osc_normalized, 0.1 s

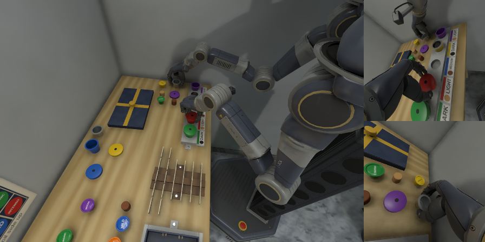R 613 -58 27, 2 0 -100, 98 17 2, 38, tips 15 21 124, 24 74 125, 6 74 125, -10 40 66, -22 39 59. L 395 107 58, 2 -1 -100, -94 35 -2, 51, tips 15 -14 125, 24 -80 125, 6 -80 126, -10 -43 57, -22 -41 52. Base. Camera 162 528 595, 36 -53 -77, -80 -60 4

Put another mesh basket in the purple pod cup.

[0.000, 0.000, 0.000, 0.000, 0.000, 0.000, 0.58, 0.000, -0.020, 0.000, 0.000, 0.015, 0.001, 0.000, 0.017, 0.001, 0.000, 0.000, 0.000, 0.000, 0.000, 0.000, 0.000, 0.000, 0.000, 0.000, 0.000, 0.000, -0.16, 0.000, 0.011, 0.000, 0.001, -0.009, 0.000, 0.000, -0.011, 0.000, 0.000, 0.000, 0.000, 0.000, 0.000, 0.000, 0.000, 0.000, 0.000]
